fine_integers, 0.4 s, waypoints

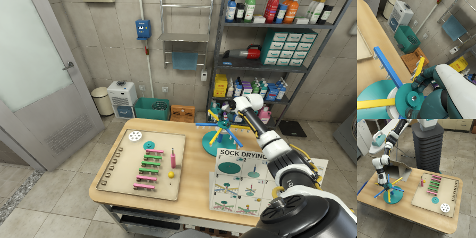R 485 -584 194, 0 3 -100, 99 -14 -1, 38, tips 15 20 124, 24 73 125, 6 73 125, -10 41 60, -22 41 54. Base. Head -30 42. Camera 64 -48 790, 64 -37 -67, -50 -87 0
48549,-58443,19437,-23454,-20459,-293,3793,1491,2030,12399,2430,7324,12531,603,7323,12464,-1026,4129,5979,-2187,4066,5397,0,0,0,-5244,7313

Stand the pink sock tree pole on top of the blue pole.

48506,-58196,21515,-23456,-20460,-292,3839,1504,1984,12401,2429,7381,12529,600,7381,12462,-1030,3992,6501,-2145,3997,5802,21,-3,6,-5237,7315
